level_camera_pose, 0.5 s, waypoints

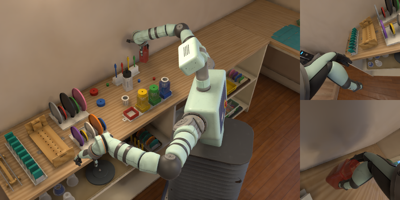R -41 1240 1828, -1 100 0, 45 1 89, 50, tips 12 7 105, 21 69 105, 6 70 105. L -276 1159 835, 0 100 0, 99 0 -16, 60, tips 13 -3 104, 20 -75 105, 6 -76 105. Base. Camera 1361, 0 68 73, 100 0 0
R490810707499600500545501589050t500500500i500500500m500500500 L431790459500600500599500484060t500500500i500500500m500500500 B500500500

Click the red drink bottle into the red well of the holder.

R489790702500600500545500589036t502526496i499486498m500488498 Lm500499500
